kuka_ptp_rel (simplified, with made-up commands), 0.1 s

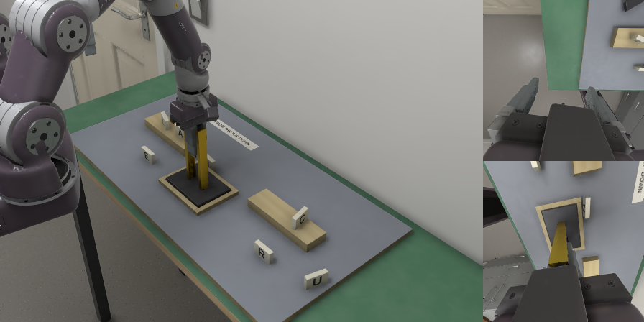R joints -22 33 22 99 -1 27 -77, 418 -43 135, -1 -1 -100, 99 17 -1, 10. L joints 43 18 21 107 0 35 -43, 323 433 218, 0 0 -100, 0 -100 0, 94. Torso joints 847. Base. Camera -10 -1009 871, 40 70 -59, 87 -49 0

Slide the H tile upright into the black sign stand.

R: PTP_REL {A1 -0.02, A2 0.46, A3 0.19, A4 -0.21, A5 -0.02, A6 -0.44, A7 0.04}
R: GRIP(0.0)
